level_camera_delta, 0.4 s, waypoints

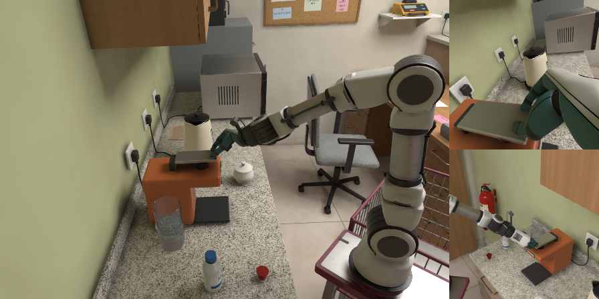R -55 539 916, -71 70 -2, -4 -1 100, 11, tips 17 28 124, 16 65 125, 6 43 75, -10 40 66. Camera 812, -2 50 86, 100 3 0

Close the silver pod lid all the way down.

R500506500500500499508t495492500i498508500m500500500r500501499
